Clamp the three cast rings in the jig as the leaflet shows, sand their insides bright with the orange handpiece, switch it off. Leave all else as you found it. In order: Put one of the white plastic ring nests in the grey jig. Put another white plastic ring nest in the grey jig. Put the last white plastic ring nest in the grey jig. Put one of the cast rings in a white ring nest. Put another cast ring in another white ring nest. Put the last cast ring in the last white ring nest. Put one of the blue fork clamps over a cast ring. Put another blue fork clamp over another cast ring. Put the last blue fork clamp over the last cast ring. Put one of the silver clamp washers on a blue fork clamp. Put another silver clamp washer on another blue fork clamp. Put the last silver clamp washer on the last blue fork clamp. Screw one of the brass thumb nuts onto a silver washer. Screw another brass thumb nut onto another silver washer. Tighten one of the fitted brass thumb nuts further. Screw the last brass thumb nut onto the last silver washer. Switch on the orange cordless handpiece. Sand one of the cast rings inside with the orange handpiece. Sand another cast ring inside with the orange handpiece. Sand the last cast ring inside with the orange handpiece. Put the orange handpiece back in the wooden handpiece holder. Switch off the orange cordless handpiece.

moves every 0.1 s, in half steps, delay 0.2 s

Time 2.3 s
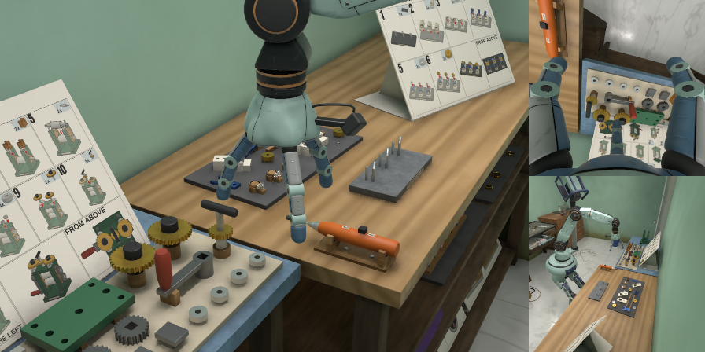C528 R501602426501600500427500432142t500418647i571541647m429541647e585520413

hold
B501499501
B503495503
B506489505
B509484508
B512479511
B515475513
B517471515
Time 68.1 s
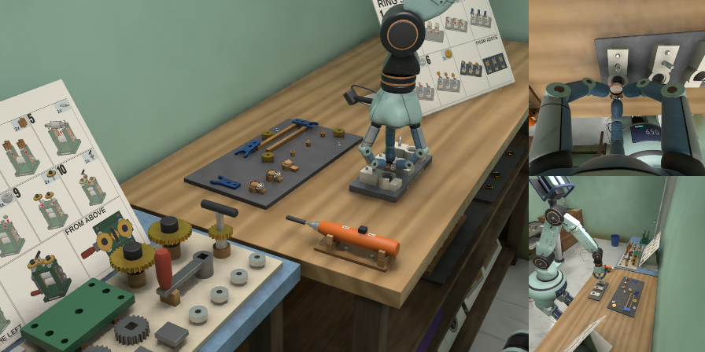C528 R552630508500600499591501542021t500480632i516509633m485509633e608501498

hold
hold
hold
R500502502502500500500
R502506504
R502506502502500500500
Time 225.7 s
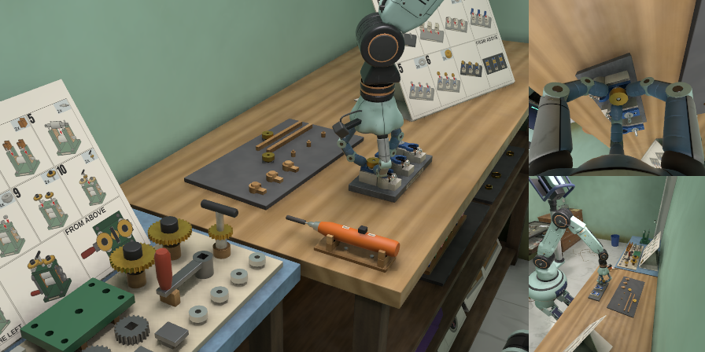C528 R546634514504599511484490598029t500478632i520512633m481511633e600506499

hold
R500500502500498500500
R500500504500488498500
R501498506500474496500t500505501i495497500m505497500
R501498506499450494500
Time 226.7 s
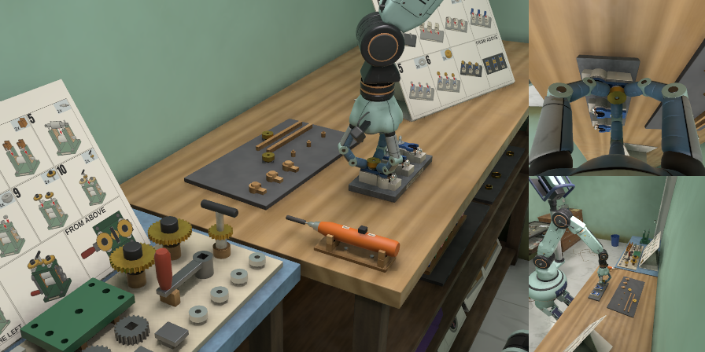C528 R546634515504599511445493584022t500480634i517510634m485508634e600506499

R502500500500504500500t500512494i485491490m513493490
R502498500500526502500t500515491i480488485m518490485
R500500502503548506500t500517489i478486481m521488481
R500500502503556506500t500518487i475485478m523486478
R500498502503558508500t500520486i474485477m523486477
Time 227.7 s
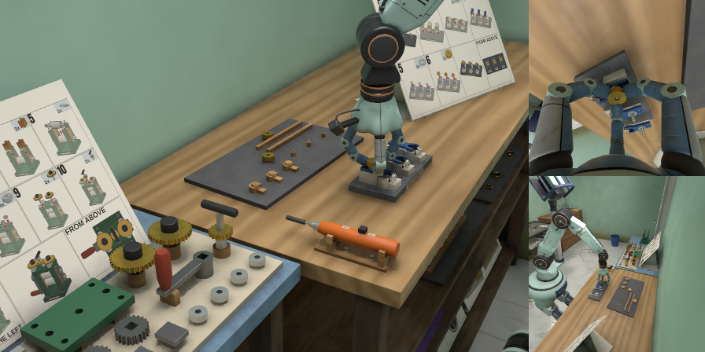C528 R546634515504599511503489599018t500482632i516509632m487508632e600506499

hold
hold
R498498504502492500500t500518488i476486478m521487480
R498498504502486498500t500514491i480488483m517489485
R498498504500490498500t500512493i483490487m515491488
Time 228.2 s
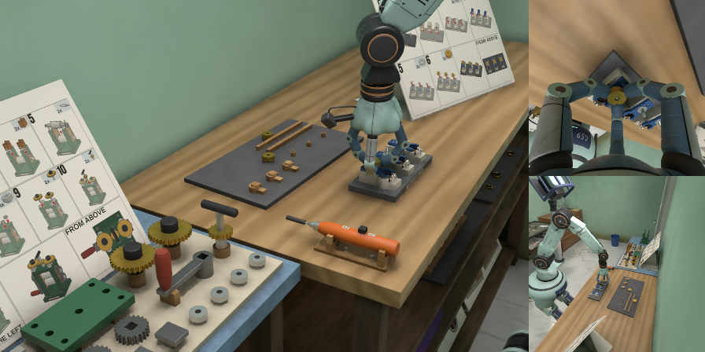C528 R546634515505599510529489595018t500482632i516509632m487508632e600506499

R498498502500496500500t500511494i485491489m513492490
Rt500510495i487492490m512494491
Rt500509495i488492491m511494492
Rt500507497i491494494m508496495
Rt500502499i497498498m503498498
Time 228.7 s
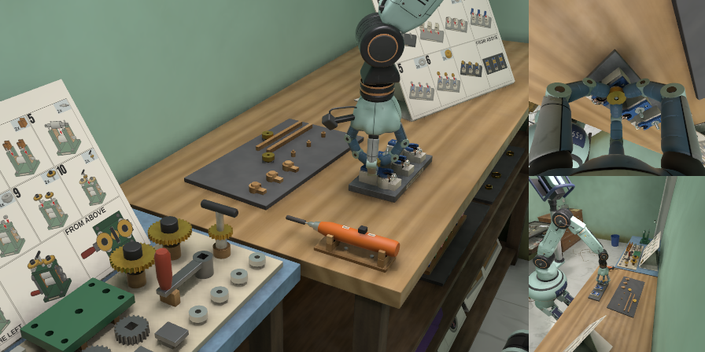C528 R546634515505599511523488597020t500480633i516509633m485507632e600506499

Rt500499500i501500500m499500500
R500500502t500497500i502501500m498501500
Ri502502500m498502500
Ri502501499
Rt500499500m499501500
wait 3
R500500500497456494500t500502500m498501500
R500500500497410490500t500506500i496497500m505498500
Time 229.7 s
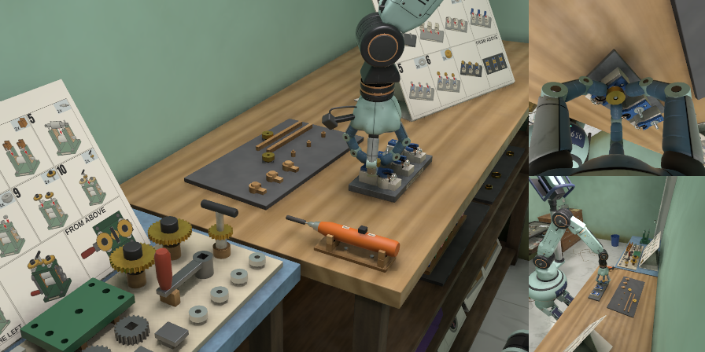C528 R546634515505599511523488597027t500476633i519511633m483509632e600506499

R500500500497394488500t500506500m505498500
R500500500497400488500t500500499i496498500
R500500500497438492500t500501499i498499499m501500499
Rt500506497i492495495m507496495
Rt500511494i487491490m513493490
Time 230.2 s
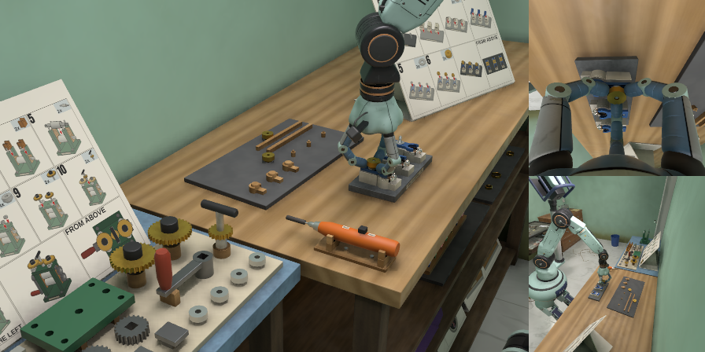C528 R546634515504599512449492585023t500479633i517511634m485508633e600506499

R502500500500500500500t500511493i486490488m514493489
Ri486489489
R500498500500504500500t500513492i483488486m517491487
R500498500500528504500t500518488i477484479m523487479
R500498500503554506500t500519487i476484477m524487478
R500498500503564508500
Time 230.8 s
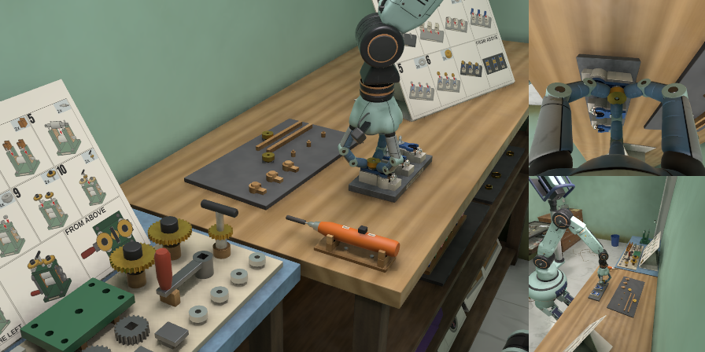C528 R546634515505599511446493584019t500481632i516510632m487507632e599506499

R500498500503566508500
R500498500503568508500t500516490i478487482m519488483
R498498502503564508500t500513492i481489486m516490487
R498498502503540506500t500515490i479488483m518489484
Rt500517489i477486480m520488482
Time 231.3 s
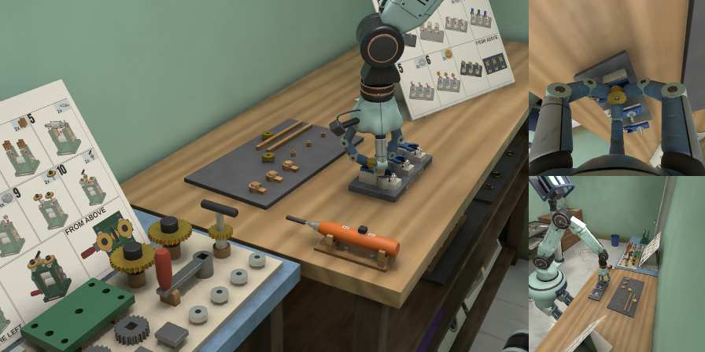C528 R546634515505599511494490599018t500481631i516509632m488508631e600506499

Rt500519487i475485477m522487479
hold
R498498502500498500500t500518489i477486479m521488481
R498498502500492498500t500514492i481489484m517490486
R498498502500486498500t500512493i483490487m514491489
R498498502500488500500t500510494i486491489m512493491
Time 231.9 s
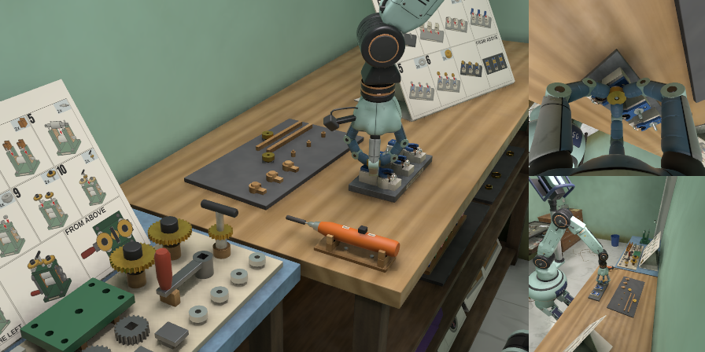C528 R546634515504599511519489598018t500481631i516509632m488507631e600506499

Rt500509495i488491490m511494492
Rt500508496i489492492m511495493
Ri490492492m510496493
Rt500506498i492494495m507497496
Rt500502499i497498498m503499499
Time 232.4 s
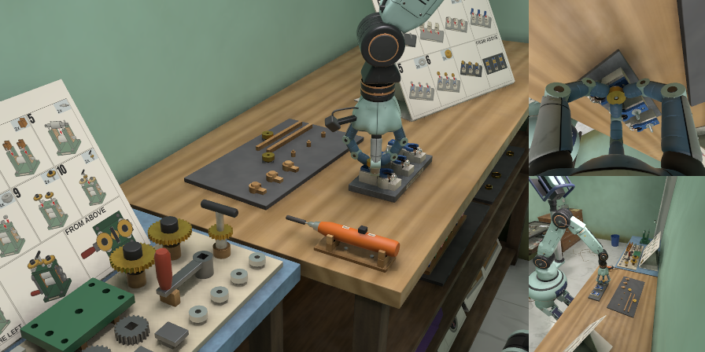C528 R546634515504599511512489599019t500480632i516509632m486507632e600506499

Rt500499500i500501500m499500500
Rt500497499i502502499m498501499
Ri502501499m498501499
hold
R500498500
R500482500
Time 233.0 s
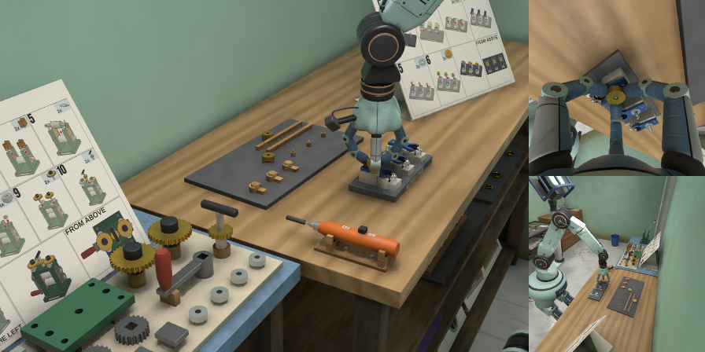C528 R546634515504599511512489599025t500477632i518511632m484508632e600506499

R496466502500494500500t500498500i502501500m498501500
R473470515500470500500
R447482530498442500500t500500501m496503501
R426498540496422498500m497503501
R414510545494412499500
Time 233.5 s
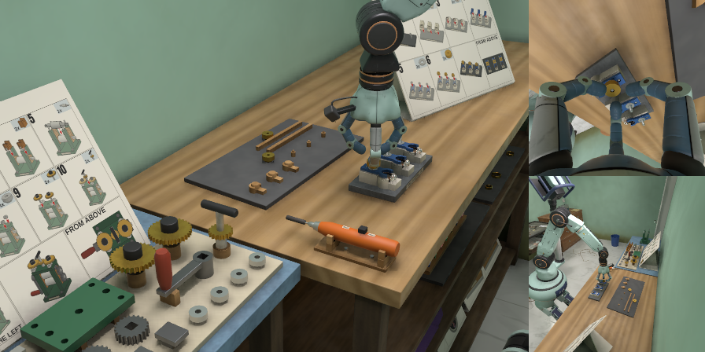C528 R543629516503599511502489599029t500475631i519511632m482509631e602504499

R410516548494406499500
R412518547496406498500i501500500
R410520548496406498500
R410522548496406498500
R410524548498406496500
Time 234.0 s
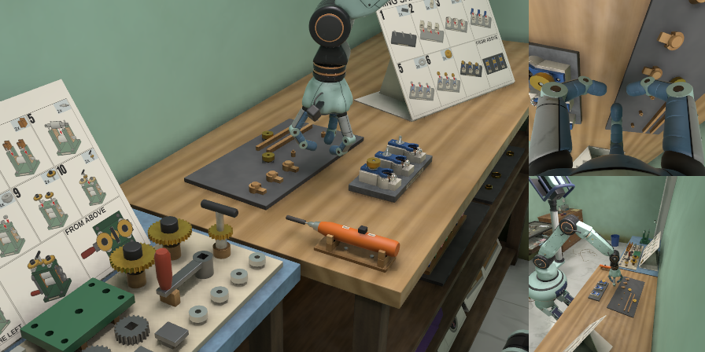C528 R521631528498600505429495571031t500476632i520512632m480511632e589516506

R414522545498410496500
R433518535500428498500
R454512525500450500500
R475506513500474500500
hold
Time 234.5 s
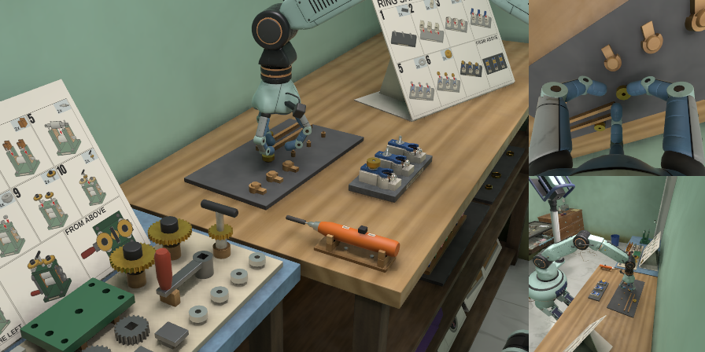C528 R500636539500600499400500503032t500476632i521512632m480511632e574538513

hold
hold
R502514496502500502500
R501526494
R502526496502500500500
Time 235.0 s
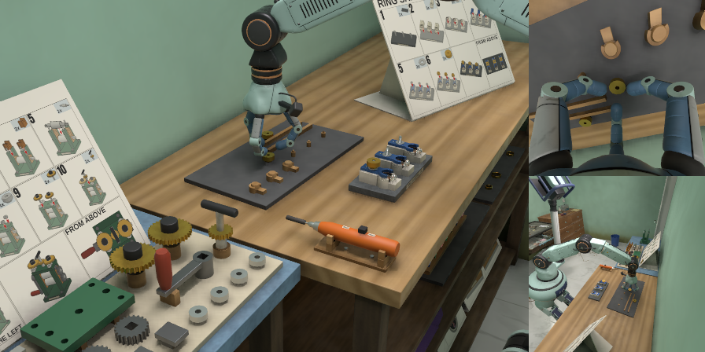C528 R495637541500600499401500486032t500476632i521512632m479511632e572543514

R500520500
R500512500
hold
hold
Rt500505500i496498500m504498500
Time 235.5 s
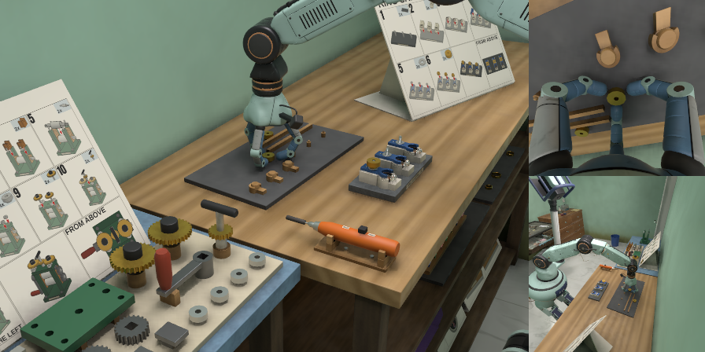C528 R496643540500600501401500486032t500476632i521512632m479511632e571544514

hold
Rt500505500i496498500m504498500
Rt500504500i496498500m504498500
Rt500498500i496498500m500501500
Rt500500499i498499499m502499499
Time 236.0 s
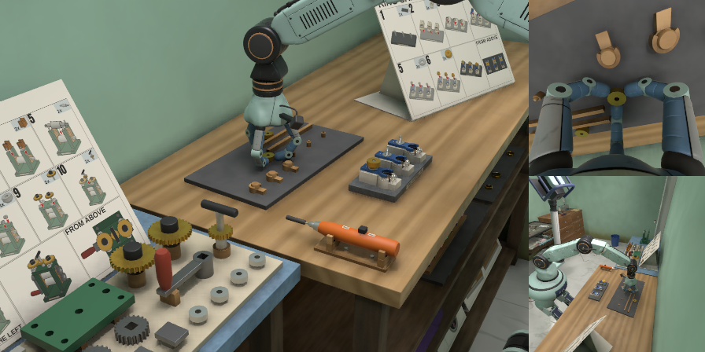C528 R496643540500600501401500486023t500481633i517510633m483510633e571544514

Rt500503497i495498496m505497496
hold
Ri495497496m506497496
Ri495497497m506497497
hold
hold
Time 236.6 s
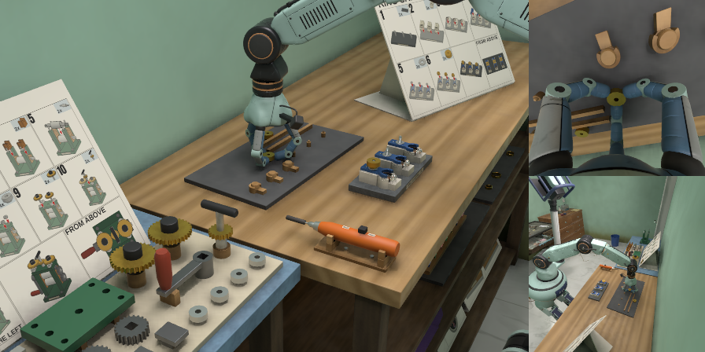C528 R496643540500600501401500486021t500481632i515509632m483509632e571544514

R500488500
R504476500500496500500
R530470495500468500500
R557470488500438500500
R575470484500418500500
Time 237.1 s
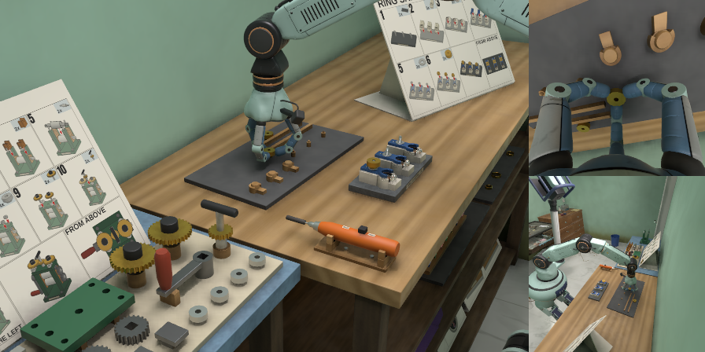C528 R497640540499600501402500482021t500481632i515509631m484509632e572543514

R583476481500410500500t500505498i494497497m508497496
R586480481500404498500i493496496m508496495
R588482481502404498500t500506497m509496495
R587484483500404500500t500505497
R587486483500404498500
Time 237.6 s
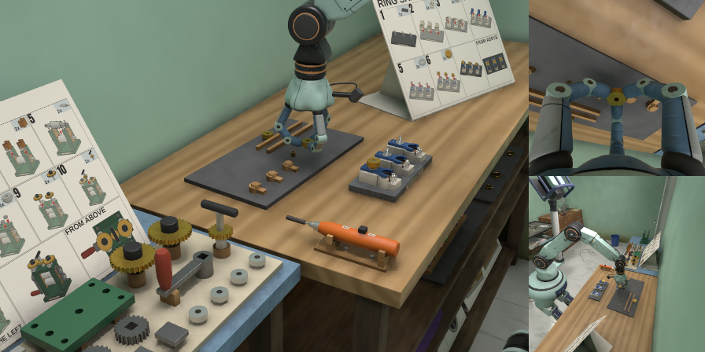C528 R518633536498600500445499416021t500481632i516509632m484509632e585522511

R587488483500404498500
R586488481500402498500
R587488483500404498500
R583490483500408498500
R565496485500426498500
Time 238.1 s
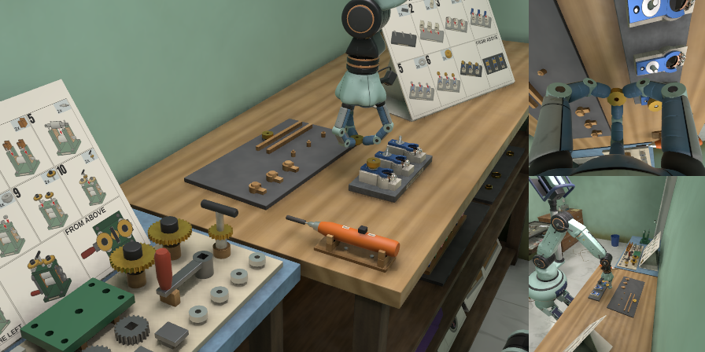C528 R542629531498600498532499405020t500481632i516509632m485509632e600508507

R543504489500450498500
R522504496500474498500
hold
Rt500503498i495498498m505497497
hold
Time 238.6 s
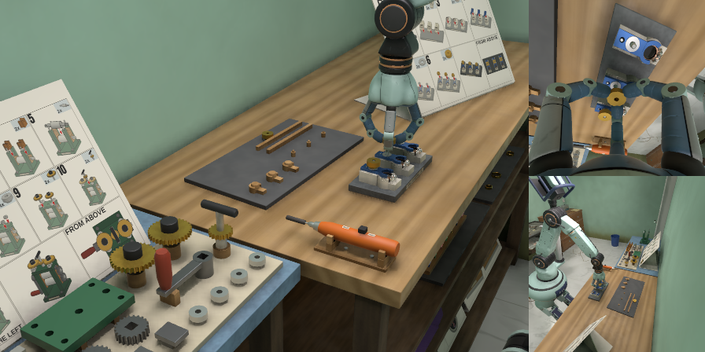C528 R554629528500600498573499432020t500481632i516509632m485509632e608502505

hold
R498504500504500500500
R498506500506500501500
R498508500
R500510500
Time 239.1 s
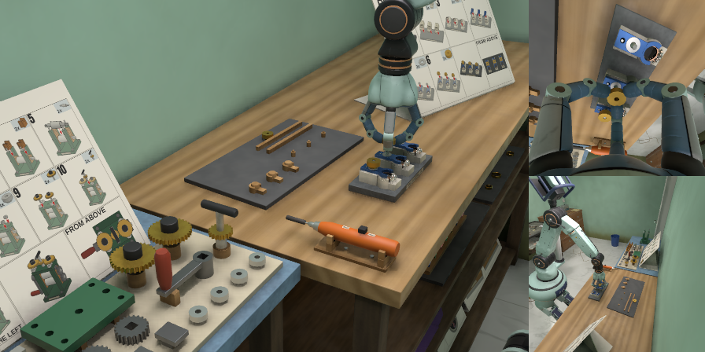C528 R554630528500600500574500432021t500481632i516509632m484509632e608502505

R500512500
R500512500
R500512500
R500510502
hold
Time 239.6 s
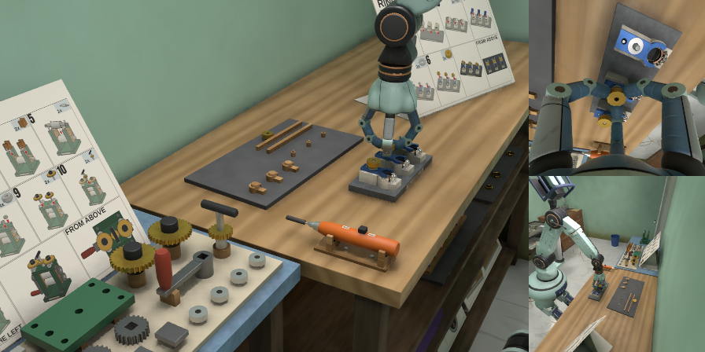C528 R554633528499600500573501432021t500481631i516509632m484509632e606503505

Rt500504498i495497497m507497497
R500500500i494496496m508497496
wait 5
R502500502500546500500t500503498i495497497m506498497
R502500502498590500500
R500500502498606502500m506497497
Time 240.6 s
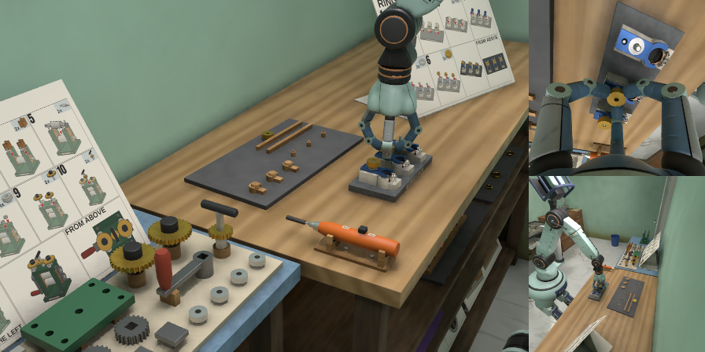C528 R554633528499600500570501429021t500481631i515509632m484510632e606504506

R500500502500610502500t500504498i494497497m507496496
R500500502498610500500t500505497i493497496m508495495
R500500502498610500500i492497496m508494495
R500500502498610500500
R500500502498610502500t500504498
